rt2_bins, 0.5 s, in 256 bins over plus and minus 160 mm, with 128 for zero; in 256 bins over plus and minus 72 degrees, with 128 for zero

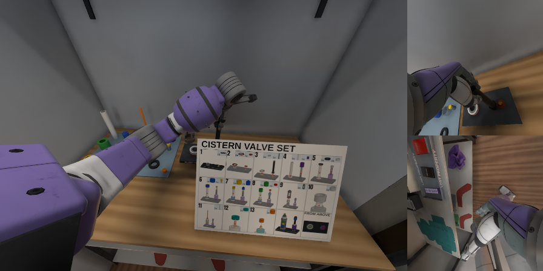R 140 -107 677, 11 99 -12, 17 -14 -97, 96, tips 15 -12 123, 21 106 124, 4 106 125, -13 107 122. L 597 279 1013, 0 0 -100, -67 -74 0, 12, tips 15 -32 124, 24 -60 126, 6 -59 125, -10 -43 56. Base. Head 35 37. Camera 154 50 1338, 65 45 -61, 57 -82 0

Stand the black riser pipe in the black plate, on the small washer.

0 128 128 128 128 128 128 0 128 128 128 128 128 128 128 128 128 128 128 128 137 121 122 128 128 128 255 128 128 128 128 128 128 128 128 128 128 128 128 128 128 128 128 128
